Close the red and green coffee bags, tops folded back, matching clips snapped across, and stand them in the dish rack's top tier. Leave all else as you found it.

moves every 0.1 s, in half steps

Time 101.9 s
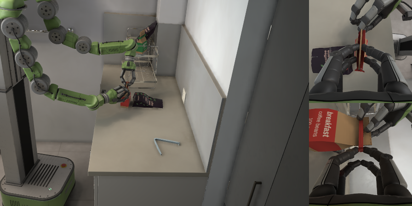C529 R475735702577500564502400497006t518490647i518512647m482507644r482494644e356705653 L475730724497587450400500505000t519507645i518491647m482485645r482514644e399678750

Rt500499500i500501500m500501500r500499500
Rt500499500
Rt500498500i500501500m500502500r500498500
Rt500498500i500502500m500503500r500497500
Rt500494499i500505499m500507500r500494500
Rt500490500i500509499m500512501r500488501
Rm500511502r500489502
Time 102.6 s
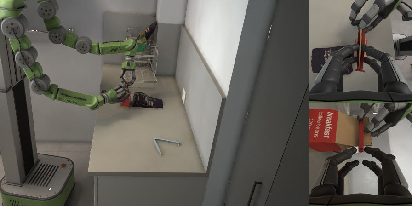C529 R475735702577500564502400497020t518482646i518518647m482514644r482487644e356705653 L475730724497587450400500505000t519507645i518491647m482485645r482514644e399678750

Ri500505500m500508502r500491502
hold
Rm500502501
hold
Rm500501500r500499500
R496498499
R489498493
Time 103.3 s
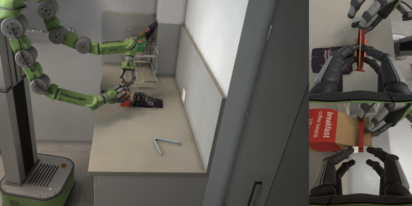C529 R475735702577500564502400497029t518477647i518523647m482522647r482477646e356705653 L475730724497587450400500505000t519507645i518491647m482485645r482514644e399678750

R480498486
R471498478
R466498472 L496494499
R471498476 L498482498
R480498485 L498464500
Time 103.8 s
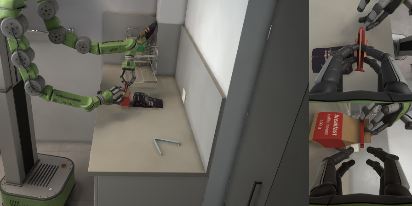C529 R468735697577500564502400497030t518477647i518523647m482523646r482477646e348707651 L475729724497587450400500505000t519507645i518491647m482485645r482514644e399678750

R489498491 L499440506500494500500
L499418510500488500500
L501398520500476500500
L502386528500466500500e493468511
Re504500499 L502380532500462500500e494462513
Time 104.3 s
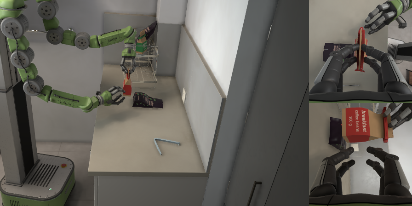C529 R467735696577500564502400497030t518477647i518523647m482523646r482477646e347707651 L476706728506587451401500488000t519507645i518491647m482485645r482514644e397671752

L504380532500462500500
L505384536500460500500
L505390538498458500500
L507396537498458500500
L507398539500458500500
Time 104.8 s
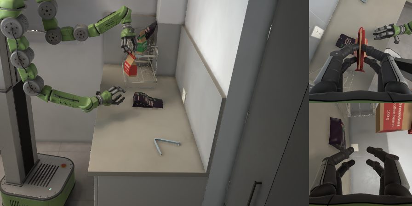C529 R467735696577500564502400497030t518477647i518523647m482523646r482477646e347707651 L478677738524586456412500452000t519507645i518491647m482485645r482514644e395658755

L507404539500458500500
L506412542500458500500e507456509
L506420544500458500500e511464509
L508426543500458500500e509460507
Re500502500 L510432545500458500500e507460507
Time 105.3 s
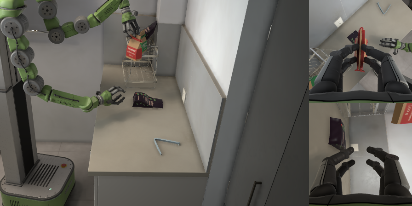C529 R467735696577500564502400497030t518477647i518523647m482523646r482477646e347706651 L480656749538586466434499425000t519507645i518491647m482485645r482514644e396646757

L510436545502458500500
L508444547502458500500
L508448547500458498500
L511458549500458498500
L511462551502458500500
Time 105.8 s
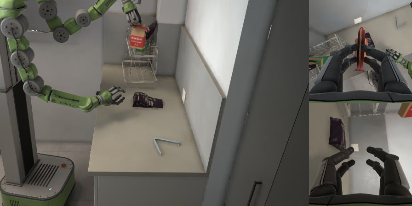C529 R467735696577500564502400497030t518477647i518523647m482523646r482477646e347707651 L485640764548587485472499404000t519507645i518491647m482485645r482514644e397636759

L511468553502458500500
L511476553502458498500
L513482553500456498500e521494507
L513488555500456498500
L514494557502458500500
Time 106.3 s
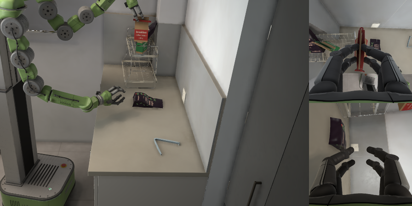C529 R467735696577500564502400497030t518477647i518523647m482523646r482477646e347707651 L489635779550587505511499401000t519507645i518491647m482485645r482514644e402632762

L514500557502458500500
L516508558502458498500
L516514560502458498500
L516518558502460500500
L513518553502464500500
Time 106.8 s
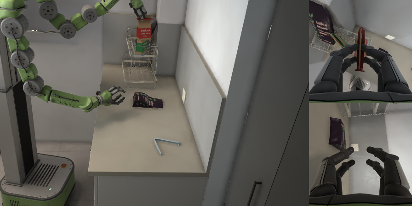C529 R467735696577500564502400497030t518477647i518523647m482523646r482477646e347707651 L493638797544587523548500412000t519507645i518491647m482485645r482514644e407630765

L509516541502472498500
L505510526502480498500
L499502510
L496496501
hold
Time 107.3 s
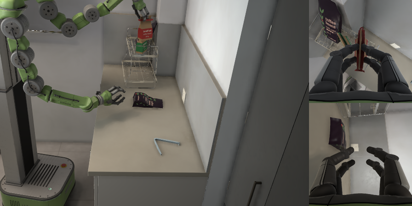C529 R467735696577500564502400497030t518477647i518523647m482523646r482477646e347707651 L495641804540587530561500420000t519507645i518491647m482485645r482514644e409630766

hold
hold
L498498498
L498506498
L497520496
